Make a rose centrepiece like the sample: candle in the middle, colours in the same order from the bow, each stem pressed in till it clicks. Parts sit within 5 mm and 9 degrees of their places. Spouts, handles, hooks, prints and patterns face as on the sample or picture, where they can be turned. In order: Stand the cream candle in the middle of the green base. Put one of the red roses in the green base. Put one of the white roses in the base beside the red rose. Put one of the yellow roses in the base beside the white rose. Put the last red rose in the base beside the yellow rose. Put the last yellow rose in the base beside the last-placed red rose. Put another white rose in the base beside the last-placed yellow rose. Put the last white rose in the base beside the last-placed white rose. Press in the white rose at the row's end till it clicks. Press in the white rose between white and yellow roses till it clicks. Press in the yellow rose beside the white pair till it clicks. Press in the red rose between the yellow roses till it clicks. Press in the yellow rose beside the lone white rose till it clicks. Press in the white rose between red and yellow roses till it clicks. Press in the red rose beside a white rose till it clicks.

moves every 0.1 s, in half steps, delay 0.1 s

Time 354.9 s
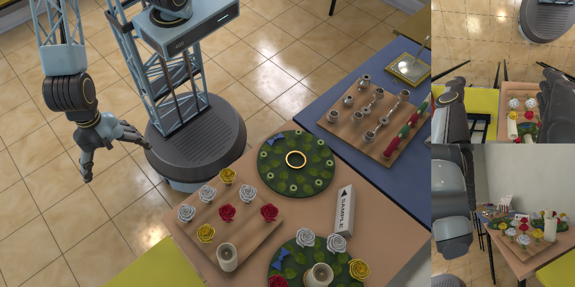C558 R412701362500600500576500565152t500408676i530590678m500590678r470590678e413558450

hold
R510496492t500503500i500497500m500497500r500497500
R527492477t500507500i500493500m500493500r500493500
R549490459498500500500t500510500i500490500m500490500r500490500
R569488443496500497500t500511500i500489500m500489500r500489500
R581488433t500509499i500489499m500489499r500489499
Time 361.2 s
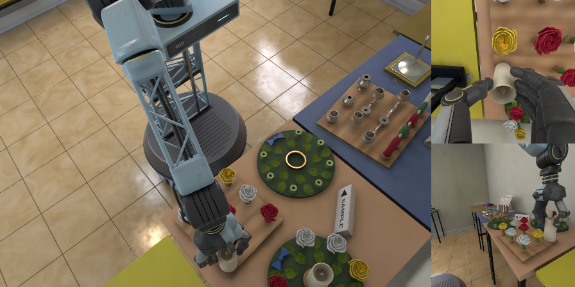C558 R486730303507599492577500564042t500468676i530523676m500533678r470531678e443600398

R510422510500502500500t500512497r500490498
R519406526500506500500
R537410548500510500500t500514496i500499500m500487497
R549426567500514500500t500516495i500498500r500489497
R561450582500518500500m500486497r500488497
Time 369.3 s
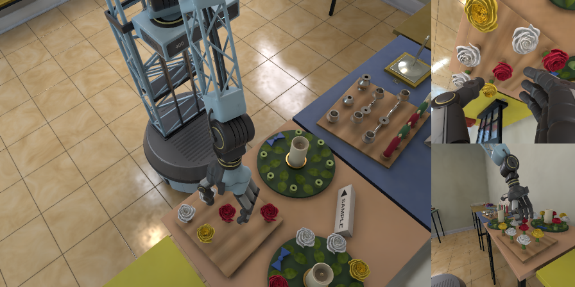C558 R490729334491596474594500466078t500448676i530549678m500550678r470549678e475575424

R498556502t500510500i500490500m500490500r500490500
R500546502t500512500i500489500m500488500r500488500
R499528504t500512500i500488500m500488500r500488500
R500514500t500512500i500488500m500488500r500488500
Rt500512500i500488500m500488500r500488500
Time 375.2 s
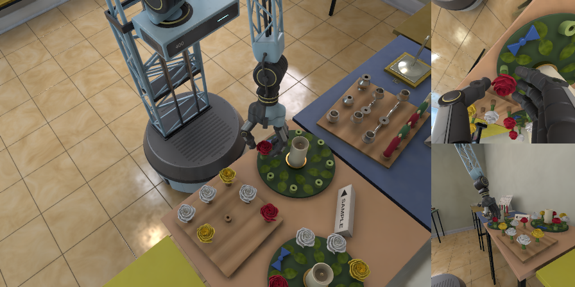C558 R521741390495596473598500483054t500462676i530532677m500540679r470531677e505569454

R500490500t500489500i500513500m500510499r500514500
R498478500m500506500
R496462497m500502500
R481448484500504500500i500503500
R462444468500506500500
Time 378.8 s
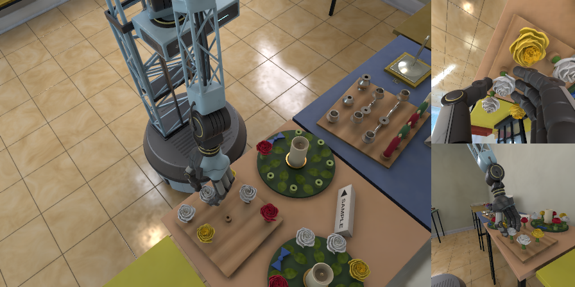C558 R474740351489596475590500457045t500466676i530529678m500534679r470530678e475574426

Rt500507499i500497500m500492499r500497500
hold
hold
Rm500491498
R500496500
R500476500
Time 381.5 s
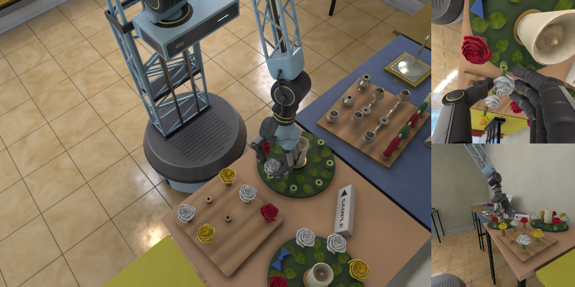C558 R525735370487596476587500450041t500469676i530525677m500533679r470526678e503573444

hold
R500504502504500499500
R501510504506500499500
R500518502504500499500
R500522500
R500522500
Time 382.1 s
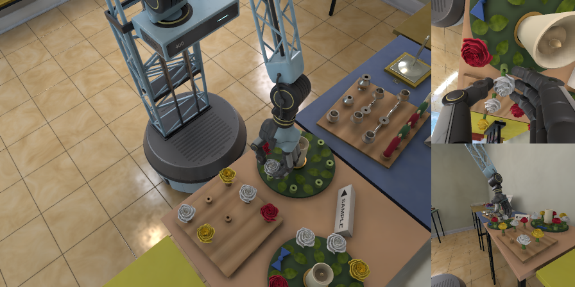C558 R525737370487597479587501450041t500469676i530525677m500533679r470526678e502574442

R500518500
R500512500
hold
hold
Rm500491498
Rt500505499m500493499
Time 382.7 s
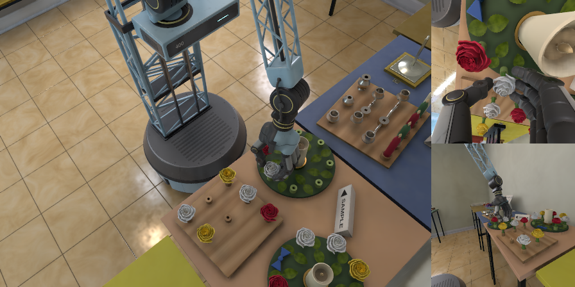C558 R526740370487597479587500450043t500468676i530525677m500534679r470526678e504577440

Rt500502500m500497500
Rt500500499m500499500
R500502500t500499500i500501500m500499500r500501500
Ri500502500m500500499r500502500
Rt500499500
Rt500497500i500504500m500503500r500504500
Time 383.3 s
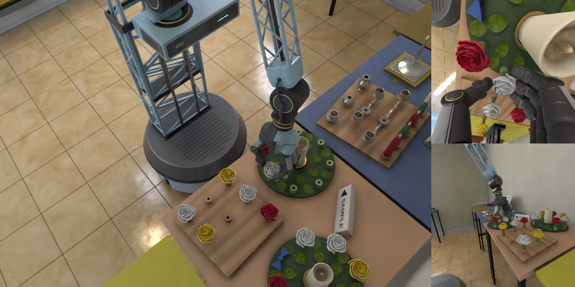C558 R526740370487597479587500450047t500466676i530526677m500536679r470527678e504577440

R500500500t500493499i500509500m500506499r500508500
R500498500t500490499i500512500m500510499r500512500
R500496500t500489499i500514500m500510499r500513500
R500492500t500489500i500513501m500510500r500513501
R500478500t500491500i500512500m500508500r500512500
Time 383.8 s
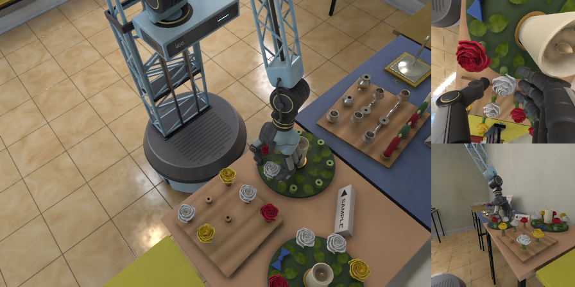C558 R526740370487597479587500450064t500457676i530538677m500545678r470538678e504576440

R496462501500498500500i500508500m500505500r500508500
R478452499500490500500t500496500m500501500
R458450495500478500500i500502500m500499500
R438456491500470500500m500498500
R430466492498464500500
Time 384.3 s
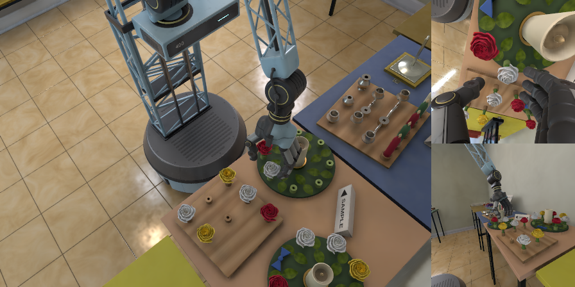C558 R522731370489597478590500457079t500449676i530549678m500551678r470549678e496570443

R426476493498462502500
R424482490498462502500
R420488490500462500500
R418494489500462500500
R424506490498466500500
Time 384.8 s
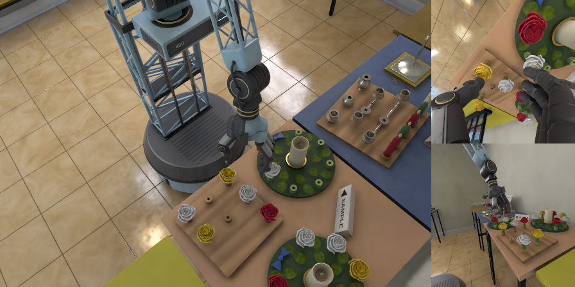C558 R503725367497596473599500489079t500448676i530550678m500550678r470549678e477562443

R436516493498474500500
R460524498500486500500
R480524498
hold
R500506500500500500500
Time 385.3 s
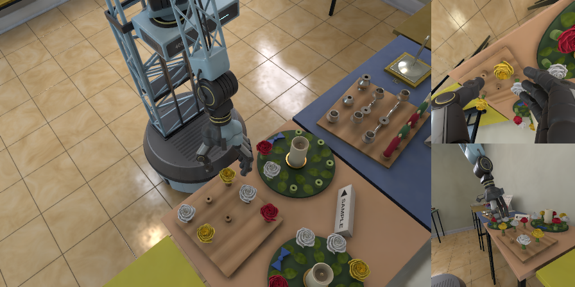C558 R490729366502596473600500509078t500448676i530550678m500550678r470549678e465562438

hold
hold
hold
hold
hold
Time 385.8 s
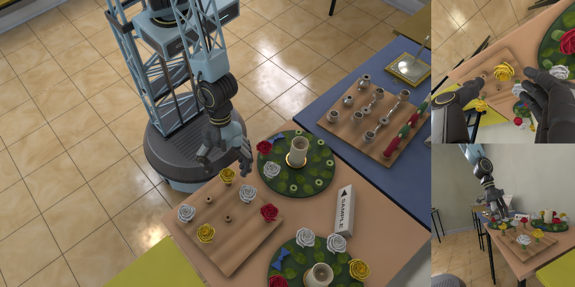C558 R490729366503596473600500509078t500448676i530550678m500550678r470549678e465562437

R500522500t500502500i500498500m500498500r500498500
R500544502t500505500i500495500m500495500r500495500
R502554500t500509500i500491500m500491500r500491500
R502544500t500511500i500489500m500489500r500489500
R500526502t500512500i500488500m500488500r500488500
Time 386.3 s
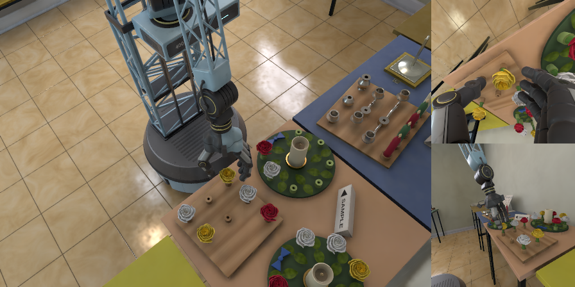C558 R490738366503596473600500508068t500453676i530544678m500544678r470544678e470566433

R500512500t500512500i500488500m500488500r500488500
Rt500512500i500488500m500488500r500488500
R500500500t500512500i500488500m500488500r500488500
Rt500501500i500501500m500499500r500501500
Rt500503499i500503500m500497499r500502500
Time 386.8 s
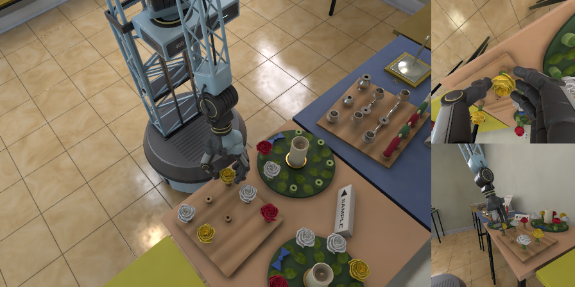C558 R490740366502596473600500508045t500465677i530527678m500534679r470527678e473569431

Rt500505498i500503500m500495498r500502500
Rt500506498r500499499
Rt500508498i500496499m500493498r500497499
Rm500492498
hold
hold
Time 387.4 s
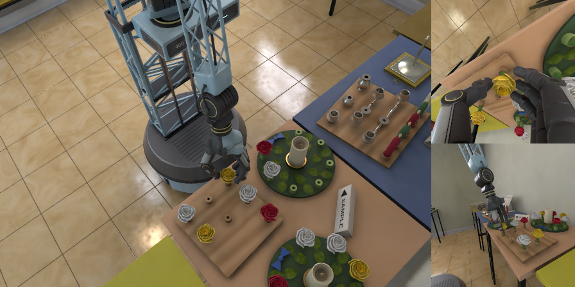C558 R490740366502596473600500508044t500467676i530528677m500534678r470528677e473569431

R500476500r500499500
R504454501
R525438497
R553438493
R581444486
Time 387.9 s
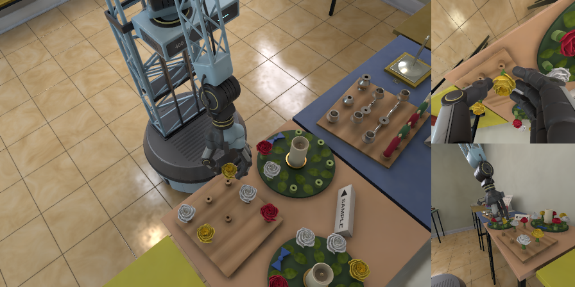C558 R493731366503596472600500509043t500468676i530527677m500534678r470527677e469564436

R595450483
R606460483e540502514
R610470482e547508508
R612482484e551518498
R610496482e553526489
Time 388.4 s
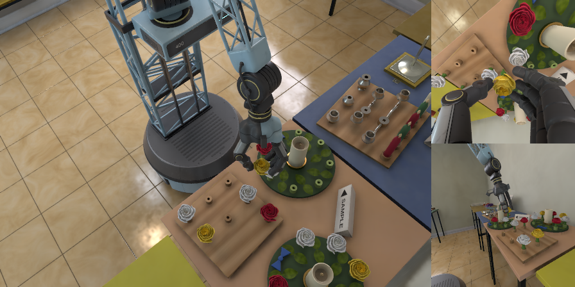C558 R518720361502596473600500508043t500468676i530527677m500534678r470527677e475563441

R604518483e561536480
R593538486e564544475
R566556489e559546473
R538562494e548542475
R515552499e532530482
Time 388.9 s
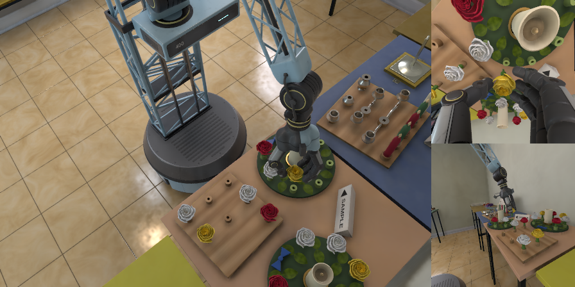C558 R540726358502596473600500508043t500468676i530527677m500534678r470527677e490573435

R502534498e519518490
R498516502e507508495
Rm500490498r500499500e502502500
hold
R500498500
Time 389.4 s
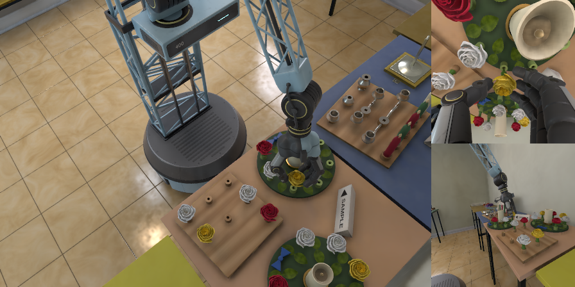C558 R542735358502596473600500508045t500467676i530527677m500535678r470526677e495577433

hold
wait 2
R500506500
R500512498m500491499
R500518498
R498520500m500490498
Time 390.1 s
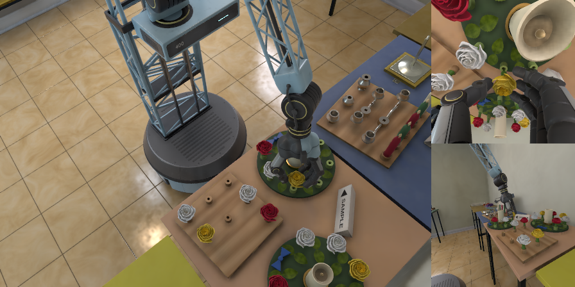C558 R542736358502596473600500508045t500467676i530527677m500536679r470526677e496578432

R498520500
R500516500
R500510500
hold
hold
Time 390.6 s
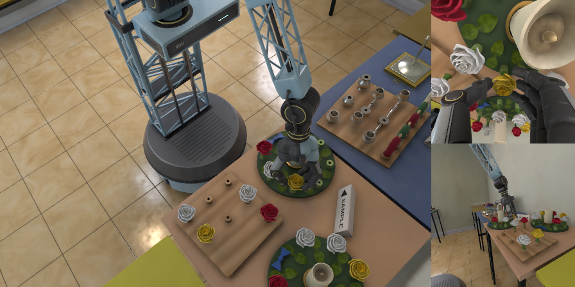C558 R542740358502596473600500508045t500467676i530527677m500535679r470526677e498580431

hold
R500500500t500503499m500495499
R500502500t500501500m500499500
Rt500499500i500501500m500501500r500501500
Rt500499500
Rt500499500i500502500m500501500r500502500
Rt500498500i500502500m500501500r500502500
R500498500t500495500i500506500m500505500r500506500
Rt500490500i500511501m500507500r500512501
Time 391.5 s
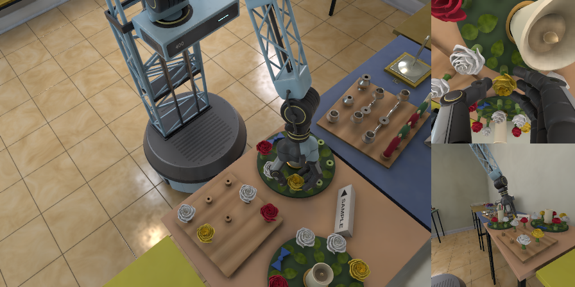C558 R542740358502596473600500508049t500465676i530529677m500538679r470528677e498581431

R500496500t500489500i500514501m500509500r500515501
R500492500t500488500i500514501m500510500r500515501
R500480500t500490500i500512500m500509499r500513500
R498466498i500508500m500506499
R487450485500504500500m500502500
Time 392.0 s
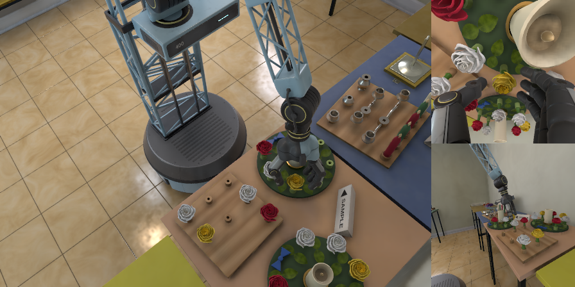C558 R542738358502596473600500508074t500452676i530545678m500549679r470545678e497579431

R470444467500508500500m500499500
R451450449500512500500
R440460434500514500500
R433474427500516500500
R433486427500516500500
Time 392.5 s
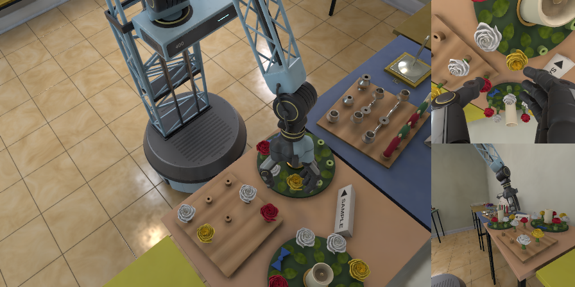C558 R533726348500596472600500501079t500449676i530549678m500550678r470550678e487575431

R444504437500512500500
R457518452500508500500
R475524472
R490522490
R498514500
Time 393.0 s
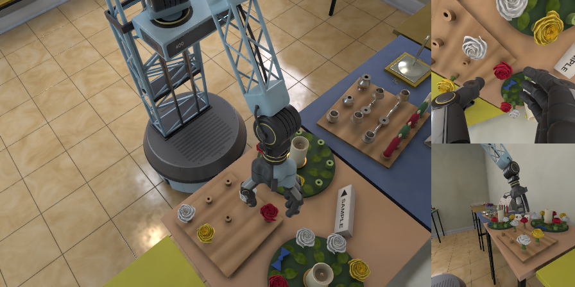C558 R520727334498596473600500491078t500449676i530549678m500550678r470550678e481578423

hold
hold
hold
hold
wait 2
R500522500t500504500i500497500m500497500r500496500
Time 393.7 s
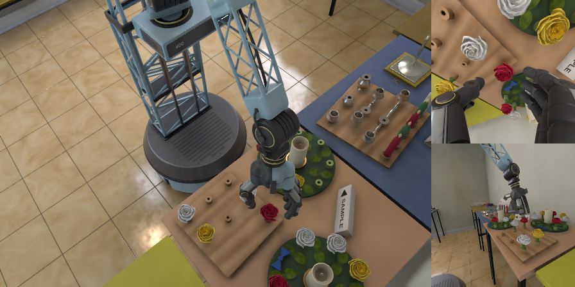C558 R520729334498596473600500492078t500449676i530549678m500550678r470550678e482579423

R500544498t500507500i500493500m500493500r500493500
R502554498t500510500i500490500m500490500r500490500
R502546500t500512500i500488500m500488500r500489500
R500526502t500512500i500488500m500488500r500488500
R500512500t500512500i500488500m500488500r500488500
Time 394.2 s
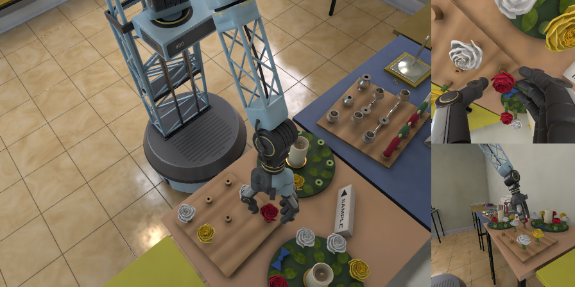C558 R520739334498596473600500491058t500458676i530539678m500540678r470539678e485585419

R500502500t500512500i500488500m500488500r500488500
Rt500505500i500488500m500497500r500488500
Rt500502499i500501500m500498499r500501500
Rt500504498i500503499m500496498r500503499
Rt500506498i500504499m500494498r500504499
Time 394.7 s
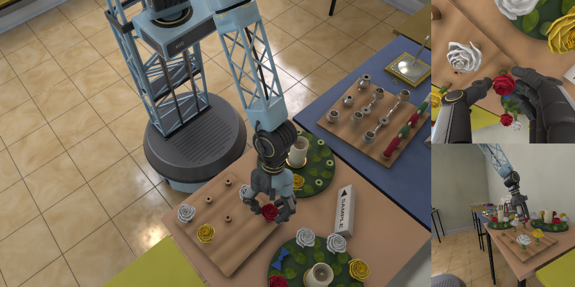C558 R520740334498596473600500492046t500465676i530526678m500535679r470527678e486585419

hold
Rt500508499i500498500m500492499r500498500
hold
Ri500498500
Rt500506499
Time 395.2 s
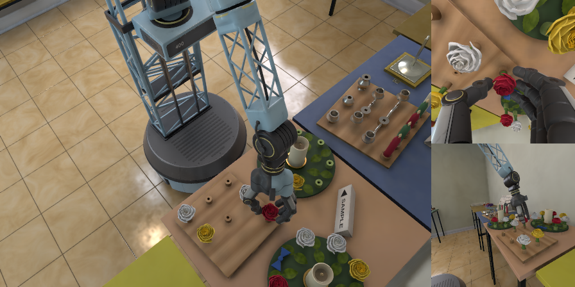C558 R520740334498596473600500492044t500468676i530527678m500535679r470528677e486585419

R500496500
R500480500
R504460499500502500500t500506498i500498500m500490498r500498500
R523452497
R548458494500504500500
R578468498500506500500
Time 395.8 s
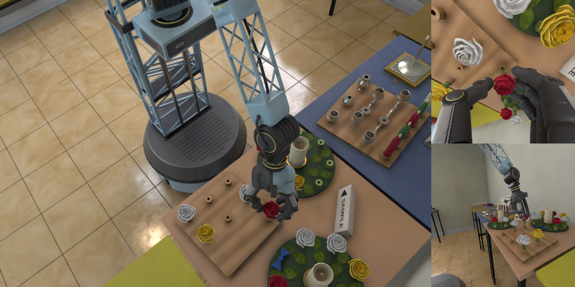C558 R522733333498596472600500491043t500468676i530526677m500534679r470526677e485582421

R596474508500510500500
R605482524500510502500
R603490538500510502500
R593496554500510500500
R582500568500510500500
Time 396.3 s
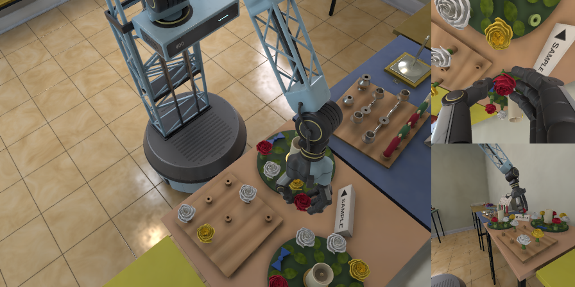C558 R545728337495596473599500483042t500468676i530525677m500534679r470525677e498585426

R569506580500510500500
R556514585498510500500
R537520577
R522524562500504500500
R511526537
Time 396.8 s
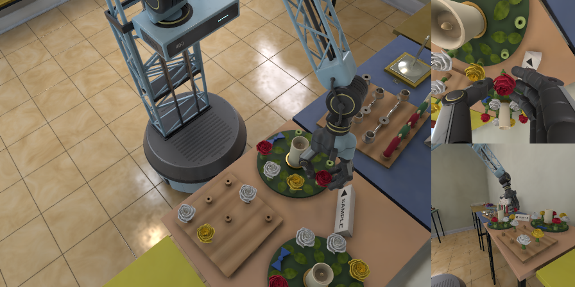C558 R561730357493596473597500475042t500468676i530525677m500534679r470525677e511584438

R503524517
R501514504
hold
hold
hold
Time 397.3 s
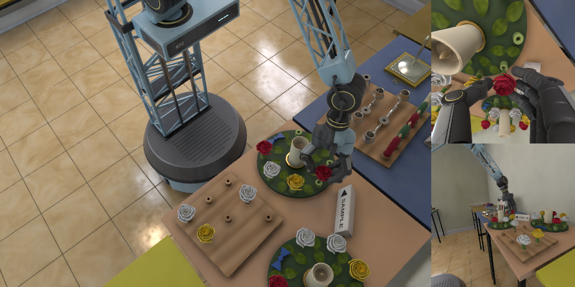C558 R563735362493596473597500474044t500467676i530525677m500535679r470525677e514585440

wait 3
R500506500
R500512500
R500518500
R500520500
R498520500
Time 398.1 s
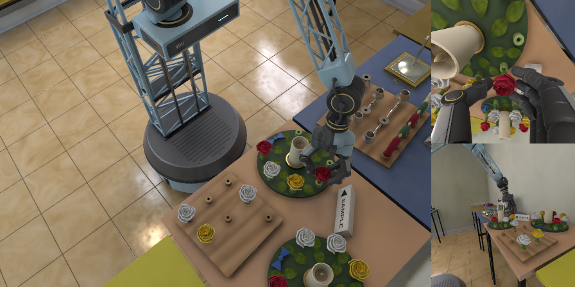C558 R563737362493596473597500474045t500467676i530525677m500535679r470525677e515586439

R500516500
R500510500
hold
hold
hold
Rt500504499m500495499
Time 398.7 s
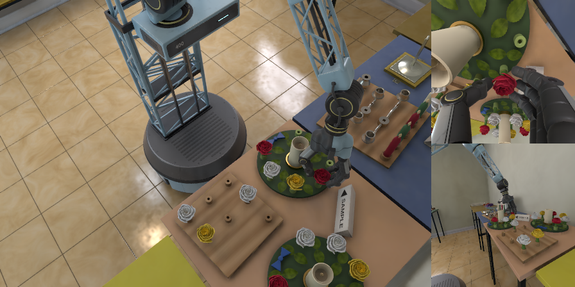C558 R563740362493596473597500474045t500467676i530525677m500535679r470525677e516588438

R500500500t500501500m500499500
Rt500499500i500501500m500501500r500501500
Rt500499500
Rt500499500i500502500m500501500r500502500
Rt500499500i500502500r500502500
Rt500495500i500506500m500505500r500506500
R500498500t500490499i500513500m500507499r500512500
R500496500t500487499i500515500m500509499r500515500
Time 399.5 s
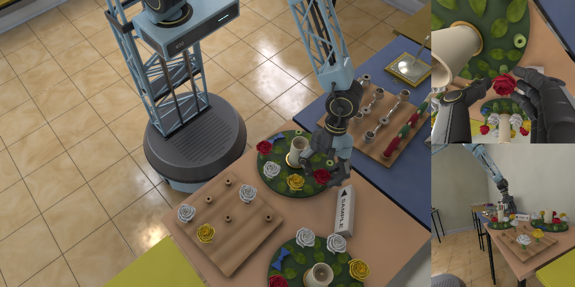C558 R563740362493596473597500474053t500463676i530529678m500539679r470529678e516588438

R500492500t500488500i500516500m500510499r500515500
R498476500t500489500i500513500m500510499r500513500
R494460499t500494501m500506500
R475444491m500502500
R453438478m500499500
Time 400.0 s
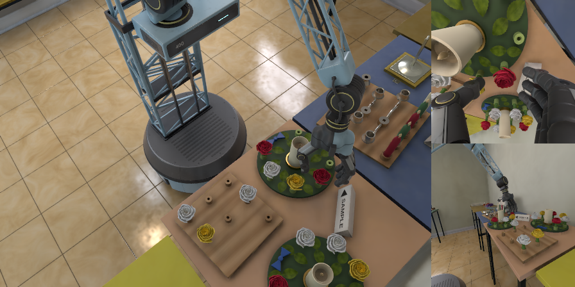C558 R562734362493596473597500474079t500449676i530548678m500552678r470548678e514585439

R426446464m500498500
R407458456e429464479
R398472452e428472475
R394480451e433478476
R394486451e439484477
